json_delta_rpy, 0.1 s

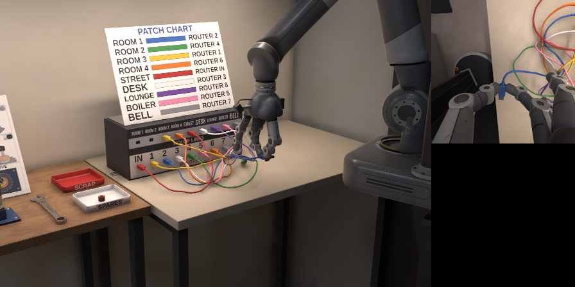R 424 116 118, -1 3 -100, 93 -37 -2, 8, tips 0 -18 175, 30 96 176, 0 14 177, -30 95 176. Base. Camera -402 1373 604, 59 -75 -29, -78 -62 0

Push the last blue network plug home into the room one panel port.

{"arm": {"position": {"x": 1.5, "y": 4.9, "z": 3.3}, "rotation": {"roll": -0.2, "pitch": 0.1, "yaw": 4.0}, "grip": 0.00}}
